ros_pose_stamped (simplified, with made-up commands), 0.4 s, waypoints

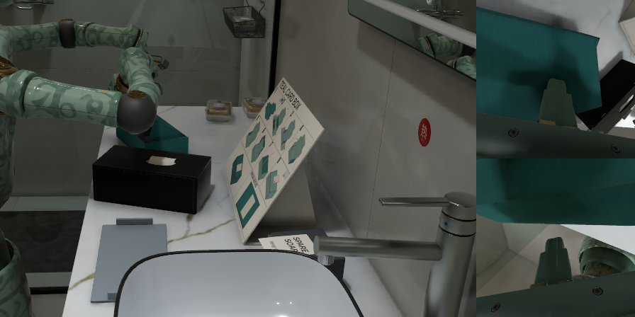R 443 -18 106, -14 52 -84, 2 -85 -53, 0. L 553 0 121, 5 -53 -85, 6 -84 53, 0. Base. Camera -16 -1657 658, 43 82 -37, 89 -45 5
right_pose: {position: {x: 0.4434, y: -0.0183, z: 0.1055}, orientation: {x: -0.959, y: -0.026, z: 0.063, w: 0.275}}
right_gripper: {position: 0.0000}
left_pose: {position: {x: 0.5535, y: 0.0004, z: 0.1213}, orientation: {x: 0.960, y: 0.034, z: 0.014, w: 0.278}}
left_gripper: {position: 0.0000}
base: {forward: 0.0000, left: 0.0000, turn_left: 0.000}

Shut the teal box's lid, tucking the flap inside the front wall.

right_pose: {position: {x: 0.4602, y: -0.0164, z: 0.0974}, orientation: {x: -0.961, y: -0.029, z: 0.036, w: 0.274}}
left_pose: {position: {x: 0.5531, y: 0.0005, z: 0.1186}, orientation: {x: 0.960, y: 0.035, z: 0.015, w: 0.277}}
